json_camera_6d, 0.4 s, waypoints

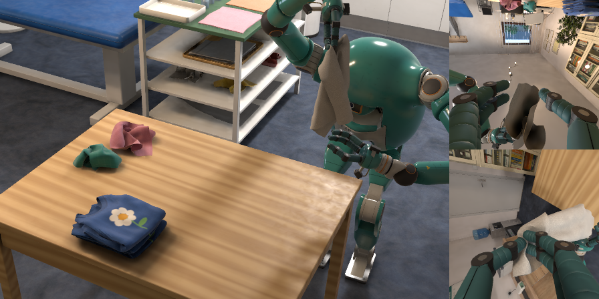R 298 -286 1721, -4 93 -37, 0 37 93, 0, tips 0 -5 143, 12 6 145, -12 7 146. L 325 -24 1876, -91 -42 0, -24 53 -82, 45, tips 0 31 145, 12 -31 146, -12 -31 146. Base. Camera 1978, 2 -84 -55
{"right": {"position": [0.298, -0.286, 1.721], "rotation": [-0.999, -0.036, 0.010, -0.004, 0.371, 0.929], "gripper": 0.000, "thumb": [0.000, -0.005, 0.143], "index": [0.012, 0.006, 0.145], "middle": [-0.012, 0.007, 0.146]}, "left": {"position": [0.325, -0.024, 1.876], "rotation": [-0.340, 0.741, 0.579, -0.238, 0.528, -0.815], "gripper": 0.045, "thumb": [0.000, 0.031, 0.145], "index": [0.012, -0.031, 0.146], "middle": [-0.012, -0.031, 0.146]}, "base": [0.000, 0.000, 0.000]}

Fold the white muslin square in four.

{"right": {"position": [0.298, -0.286, 1.721], "rotation": [-0.999, -0.036, 0.010, -0.004, 0.371, 0.929], "gripper": 0.000, "thumb": [0.000, 0.004, 0.139], "index": [0.012, -0.002, 0.141], "middle": [-0.012, -0.002, 0.142]}, "left": {"position": [0.312, -0.043, 1.873], "rotation": [-0.359, 0.743, 0.565, -0.173, 0.542, -0.822], "gripper": 0.045, "thumb": [0.000, 0.032, 0.145], "index": [0.012, -0.031, 0.146], "middle": [-0.012, -0.031, 0.146]}, "base": [0.000, 0.000, 0.000]}
